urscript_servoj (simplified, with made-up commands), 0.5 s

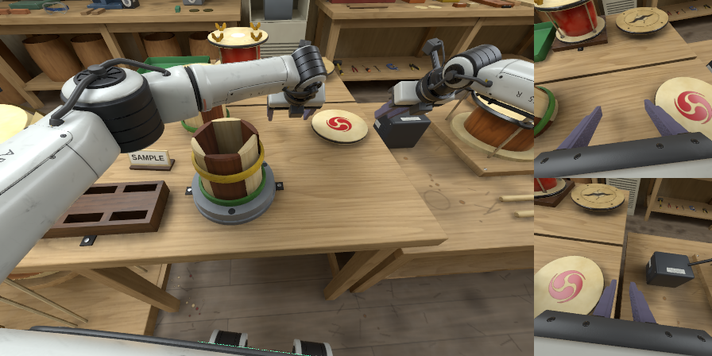R joints 92 40 -96 64 -99 48 20, 747 -301 52, 63 9 -77, 14 -99 0, 30. L joints 91 -1 -94 55 -125 72 72, 706 -2 53, 64 9 -76, 14 -99 0, 98. Torso joints 258. Base. Head 6 49. Camera 147 8 403, 65 6 -76, 10 -100 0
right: servoj([1.6019, 0.7001, -1.6721, 1.1095, -1.7355, 0.8409, 0.3559])
right: rq_move(195)
left: servoj([1.5810, -0.0227, -1.6357, 0.9678, -2.1852, 1.2529, 1.2594])
left: rq_move(60)
set_torso([0.258])
set_base([0.000, 0.000, 0.0000])
set_head([0.0980, 0.8595])

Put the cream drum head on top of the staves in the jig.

right: servoj([1.5682, 0.6910, -1.6842, 1.1192, -1.7702, 0.8044, 0.3955])
left: servoj([1.5451, -0.0535, -1.6540, 0.9277, -2.2080, 1.2216, 1.2746])
set_base([0.000, 0.000, 0.0001])
